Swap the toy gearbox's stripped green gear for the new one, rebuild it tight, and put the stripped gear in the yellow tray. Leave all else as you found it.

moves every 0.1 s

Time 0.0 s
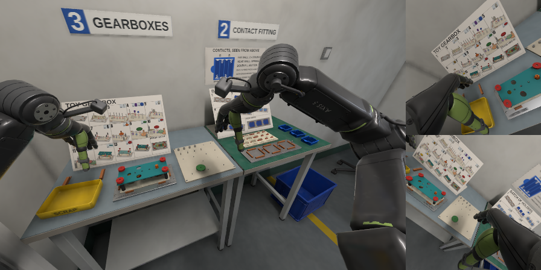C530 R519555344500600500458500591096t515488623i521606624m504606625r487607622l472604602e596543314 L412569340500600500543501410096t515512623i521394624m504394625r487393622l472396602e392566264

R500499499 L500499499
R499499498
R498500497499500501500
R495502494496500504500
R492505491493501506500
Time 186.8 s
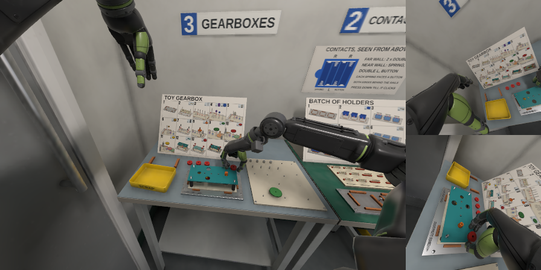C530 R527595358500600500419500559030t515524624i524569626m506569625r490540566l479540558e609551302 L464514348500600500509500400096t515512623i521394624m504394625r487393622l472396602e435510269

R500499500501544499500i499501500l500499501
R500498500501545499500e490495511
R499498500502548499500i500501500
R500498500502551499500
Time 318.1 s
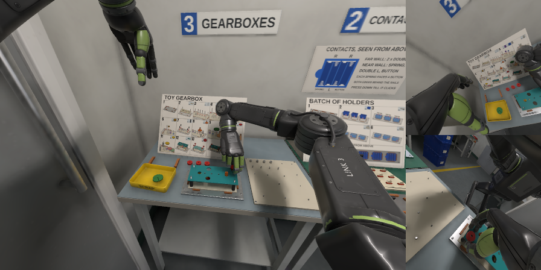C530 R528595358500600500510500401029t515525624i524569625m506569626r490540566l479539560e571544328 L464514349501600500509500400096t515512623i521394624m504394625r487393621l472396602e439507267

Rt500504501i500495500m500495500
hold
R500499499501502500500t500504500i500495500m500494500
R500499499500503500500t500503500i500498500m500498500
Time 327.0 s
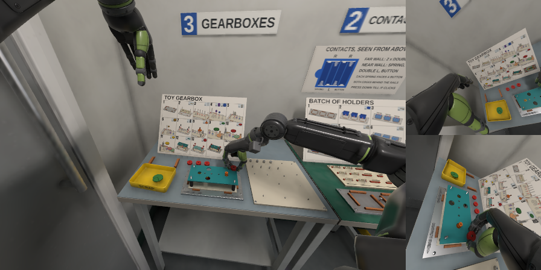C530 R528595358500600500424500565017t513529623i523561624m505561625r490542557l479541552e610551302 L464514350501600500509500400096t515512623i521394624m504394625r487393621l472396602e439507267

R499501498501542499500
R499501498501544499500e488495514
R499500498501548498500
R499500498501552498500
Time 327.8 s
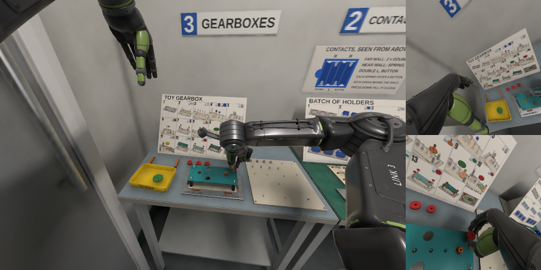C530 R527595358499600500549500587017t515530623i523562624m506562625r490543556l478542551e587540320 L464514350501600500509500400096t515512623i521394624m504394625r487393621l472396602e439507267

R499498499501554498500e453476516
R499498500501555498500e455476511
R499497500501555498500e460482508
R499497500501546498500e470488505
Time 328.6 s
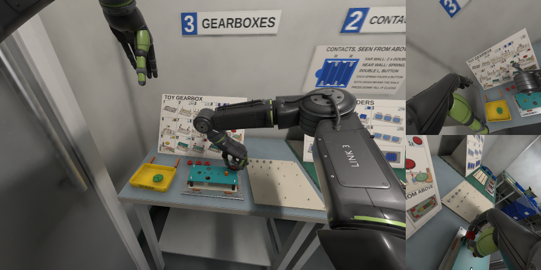C530 R527595358500600500600500491017t515530624i523562624m506562625r490543556l478542551e565529325 L464513349501600500509500400096t515512623i521394624m504394625r487393621l472396602e440507267

Rt501509498
Rt501508498i499497499m500494497
R499499499500495500500t500503499i500498500m500497499
R499499499500488500500t500499500i500501500m500501500
R500498499499472500500t500497500i500502500m500502500
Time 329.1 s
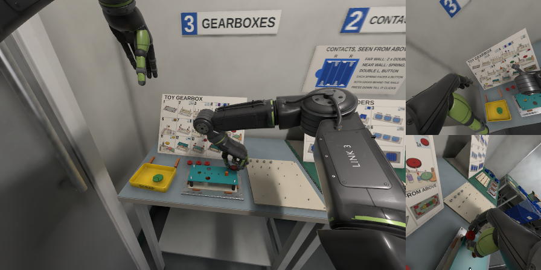C530 R527596358500600500600500500019t515529624i523563625m506563625r490543556l478542551e566529325 L464513349501600500509500400096t515512623i521394624m504394625r487393621l472396602e440507267

R500498499499456501500t500496500i500503500m500503500
R500498499499449501500e532498487
R500499498499448500500t500499500i500501500
R500499498499447500500i500501500m500504500r500499502l500498504
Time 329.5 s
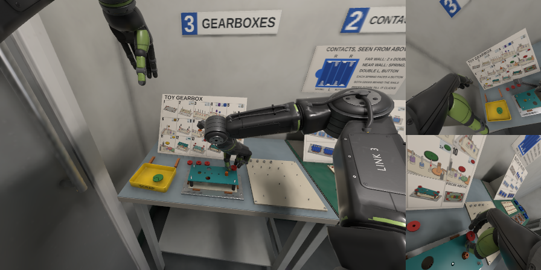C530 R527595358500600500575500566026t515525624i523566625m506566625r490543556l478542551e579529320 L464513349501600500509500400096t515512623i521394624m504394625r487393621l472396602e440507267

R499499498499446501500t500499500i500502500r500498506l500499503e550525480
R499499498499446501500r500499504l501498506
R500500498498447501500t500499501i500502501l501499504e548537473
R500500498499449501500r500500502l500500503
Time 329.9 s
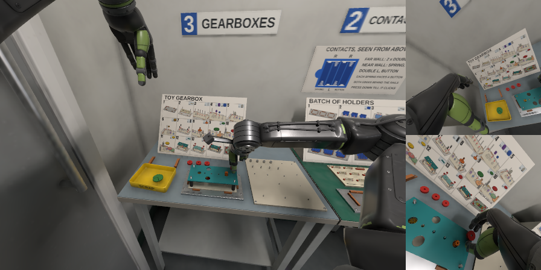C530 R527595358500600500514500599029t515525624i523568625m506569625r490541561l479540556e600541310 L464514350501600500509500400096t515512623i521394624m504394625r487393621l472396602e439507267

R500500498499452501500l500500502
R499500498499454501500r500500502
R499499499498455501500r500500502
R500499499498456501500r500500502l501500501
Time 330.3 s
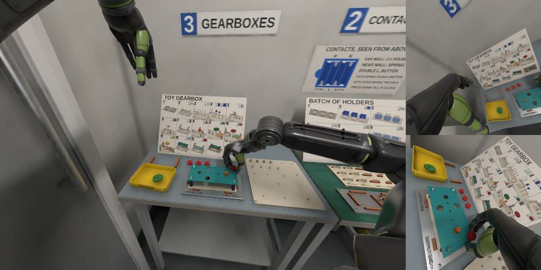C530 R527595358501600501445500584030t515524625i523569626m506569625r490541563l478539558e609550302 L464513350501600500509500400096t515512623i521394624m504394625r487393621l472396602e439507267

R500500498498457502500r500500502
R500500498499457502500
R500500499499456501500r500499501
R501500499499454501500r500499501
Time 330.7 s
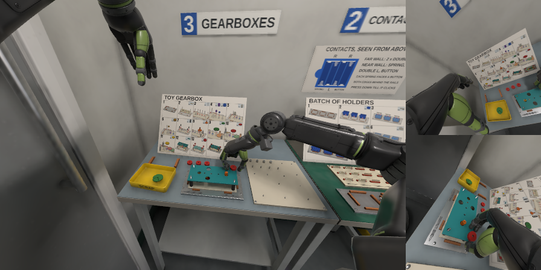C530 R528595358500600500406500534030t515524625i523569626m506569625r490541565l479539559e607551305 L464513350501600500509500400096t515512623i521394624m504394625r487393621l472396602e439507267

R500500499500459501500
R499500499500476501500i501500499
R500500498
hold
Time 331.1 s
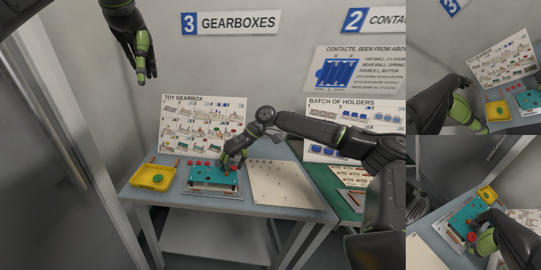C530 R528595358499600500401499488030t515524625i524569625m506569625r490540566l479539559e603550310 L464514350501600500509500400096t515512623i521394624m504394625r487393621l472396602e439507267

Ri500501500m501501500
Rt500506499i500497500m501496500
R499499501500500499500
R499499501500501499500t500506500m500496501
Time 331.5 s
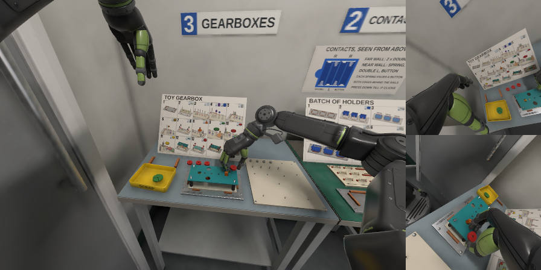C530 R528595358500600500401500488024t515528624i524567625m507566625r490540566l479539559e602549310 L464513350501600500509500400096t515512623i521394624m504394625r487393621l472396602e439507267

Rt500499500i500497500m500496500
R499500500501503500500i500497500m500496500
R499500500500507500500i500497501
R499500499500513499500t499504499i500501500m499500500
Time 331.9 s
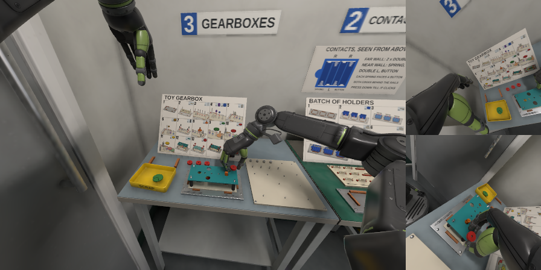C530 R528595359500600500400500493022t516526624i524563625m507563625r490540566l479539559e603550310 L464513350501600500509500400096t515512623i521394624m504394625r487393621l472396602e439507267

R500500499501524499500t500514497i499497499m499496499r500500498l500500499
R500500498501534499500t502522494i498494498m499492497r500500497l500500497
R499500498501539499500t503525492i498491497m500490496r500500497
R498500499501542499500t503522492m500489495r500500497l501500497
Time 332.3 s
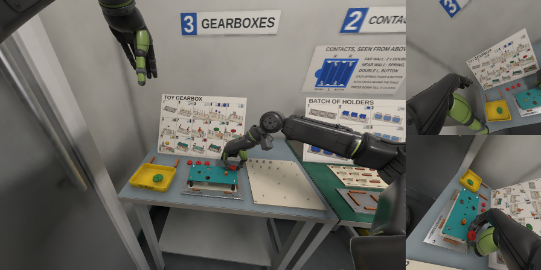C530 R528595358501600500407501537017t514530624i523562624m506562625r490540563l479539557e608552304 L464513350500600500509500400096t515512623i521394624m504394625r487393621l472396602e439507267

R498500499501543499500t503523492i499491497m500488495r500500497
R498500499501544500500r500500497l501501498
R499500499502544500500i499492498r500500497l500500498
R499499499502545499500
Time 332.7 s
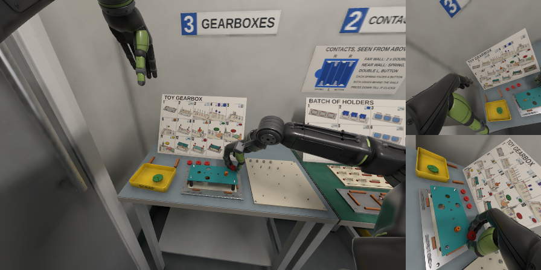C530 R528595358500600500448500585017t512530624i523561624m507562625r490540560l479540554e609552303 L464513350501600500509500400096t515512623i521394624m504394625r487393621l472396602e439507267

R499499499501546499500t506523492m499487495r500501497l500500498e482484519
R499499500501545499500
R499499500502545499500
R499498499502544499500r500501499l500501499e464481526
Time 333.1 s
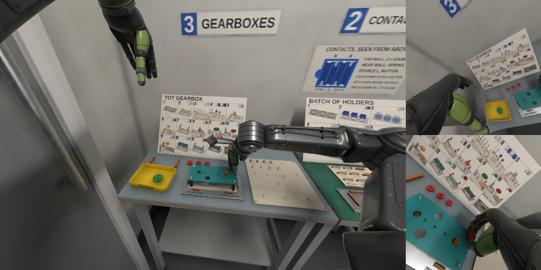C530 R527595358499600500512500599016t514530624i524561625m507562625r490541557l479540552e599545313 L464514350501600500509500400096t515512623i521394624m504394625r487393621l472396602e439507267

R499498500501539499500
R499498500501533499500
R499497500501530499500t504522492r499501499l500501499
R499497500501529499500e473492513
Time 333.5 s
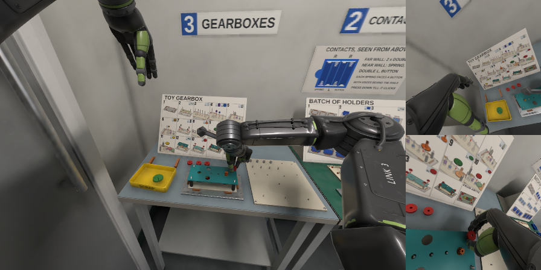C530 R527596358500600500556500583016t514530624i524561625m507562625r490541557l478541551e586540321 L464514350501600500509500400096t515512623i521394624m504394625r487393621l472396602e439507267

R498497500501529499500t504521493i499493497m499488494r499502499e473485510
R498497499501529499500e473481507
R499497500501529499500r500501500e474484506
R499497500501529499500t506521493m499487494
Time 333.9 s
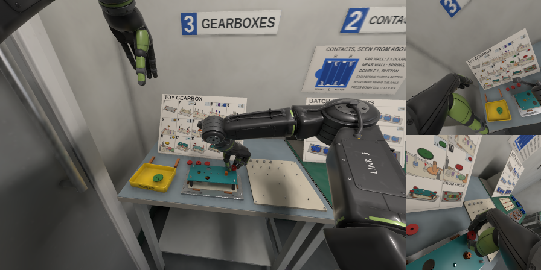C530 R527596358500600500588500548016t513531624i524561624m506563625r490543556l478542551e576534324 L464513350501600500509500400096t515512623i521394624m504394625r487393621l472396602e440507267

R499497500501529499500t506522493i498492498m499486494e478489504
R499497500501529499500t507522492
R499497500501529499500e481490502
R499497500501528500500e483491501
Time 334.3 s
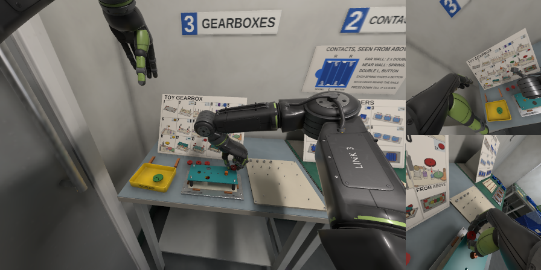C530 R527596358500600500599500512016t513531624i524561625m506563626r490543556l478542551e567530326 L464513350501600500509500400096t515512623i521394624m504394625r487393621l472396602e440507267

R499497500501518500500
Rt507520493
hold
hold
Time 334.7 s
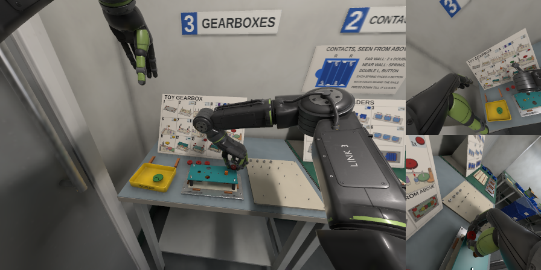C530 R527595359500600500600500491016t514531624i524562625m506563626r490543556l478542551e565529326 L464513349501600500509500400096t515512623i521394624m504394625r487393621l472396602e440507267

Rt505515496i499494498m499490496
Rt502505499i500498500m500496499
R499497499t500499500i500501500m500501500
Rt500497500i500503500m500503500
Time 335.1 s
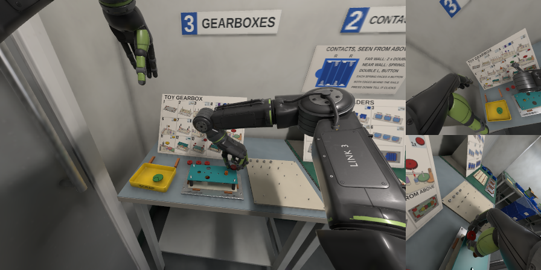C530 R527595359500600500600500491020t513529624i524563625m506565626r490543556l478542551e565529326 L464513350501600500509500400096t515512623i521394624m504394625r487393621l472396602e440507267

R499498499t500495500i500505500m500505500
Rt501490500i500511500m500510499r500498504l500499504
Rt501492500i500509500r500499503l500499503
Rm500505499r500498507l501498506
